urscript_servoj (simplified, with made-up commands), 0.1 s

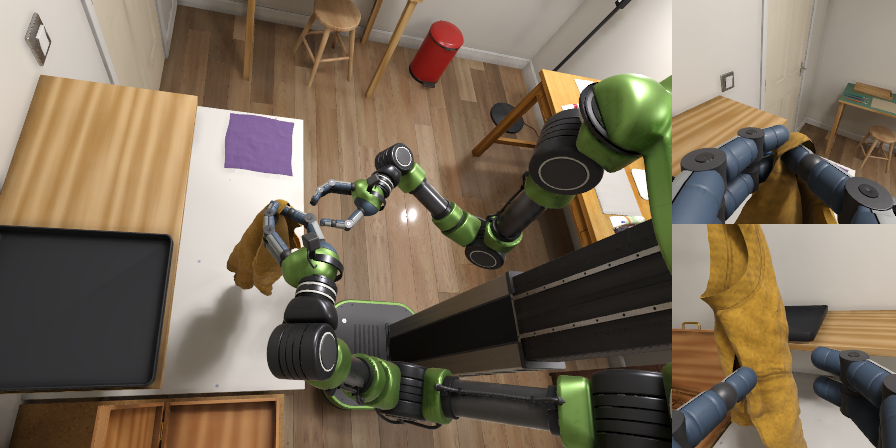R joints 30 -18 128 88 -93 22, 482 -195 1254, 92 39 -6, 39 -92 0, 39, tips 0 -28 146, 12 28 147, -12 28 147. L joints -10 32 108 85 -100 59, 594 -87 1445, 46 -86 -24, -88 -47 1, 0, tips 0 5 146, 12 -5 148, -12 -6 147. Torso joints 816. Base. Camera 649 195 2041, -23 -40 -89, -97 -1 25
right: servoj([0.5170, -0.3164, 2.2267, 1.5426, -1.6293, 0.3780])
right: rq_move(176)
right: set_thumb([0.000, -0.028, 0.146])
right: set_index([0.012, 0.028, 0.147])
right: set_middle([-0.012, 0.028, 0.147])
left: servoj([-0.1744, 0.5599, 1.8889, 1.4895, -1.7410, 1.0277])
left: rq_move(255)
left: set_thumb([0.000, 0.005, 0.146])
left: set_index([0.012, -0.005, 0.148])
left: set_middle([-0.012, -0.006, 0.147])
set_torso([0.816])
set_base([0.000, 0.000, 0.0000])

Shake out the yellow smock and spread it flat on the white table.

right: servoj([0.3686, -0.3975, 2.2178, 1.5050, -1.4578, 0.2810])
right: rq_move(186)
right: set_thumb([0.000, -0.025, 0.145])
right: set_index([0.012, 0.025, 0.147])
right: set_middle([-0.012, 0.025, 0.146])
left: set_thumb([0.000, -0.027, 0.124])
left: set_index([0.012, 0.019, 0.133])
left: set_middle([-0.012, 0.019, 0.133])
